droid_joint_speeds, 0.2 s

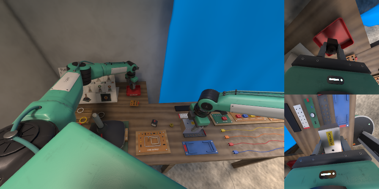R joints 101 25 -119 110 91 -64 -38, 502 -73 184, 0 0 -100, -86 -51 0, 56. L joints 74 43 -96 57 88 -68 1, 717 443 72, 3 2 -100, -25 -97 -3, 33. Torso joints 687. Base. Camera 127 38 727, 60 31 -73, 46 -89 0

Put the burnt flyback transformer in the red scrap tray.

[0.00, 0.00, 0.00, 0.00, 0.00, 0.00, 0.00, 0.59, -0.16, -0.10, 0.03, -0.19, -0.02, 0.12, -0.08, 1.00, 0.000, 0.000, 0.000, 0.00]
